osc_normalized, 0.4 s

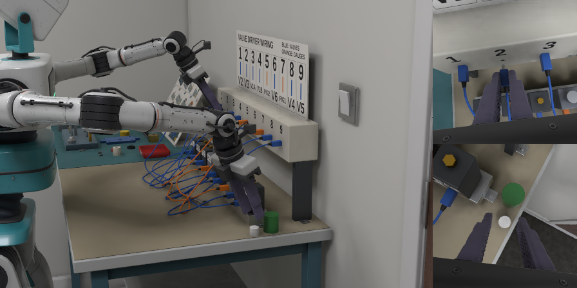R 631 -299 64, 34 16 -93, 43 -90 0, 42. L 655 296 219, 52 5 -85, 9 -100 0, 13. Base. Camera 264 -1794 626, 18 95 -24, 98 -19 -2

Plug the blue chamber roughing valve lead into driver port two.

[0.000, 0.000, 0.000, 0.000, 0.000, 0.000, 0.35, 0.026, 0.000, -0.008, 0.006, -0.030, 0.015, 1.00, 0.000, 0.000, 0.000]
